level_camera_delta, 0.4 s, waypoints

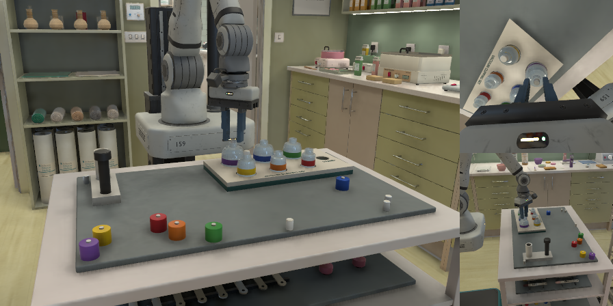R 10 248 969, 0 100 0, -90 -1 43, 26. Base. Camera 351, 0 29 96, 100 -1 0

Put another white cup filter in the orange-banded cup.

R519486439500499501500 B500500500
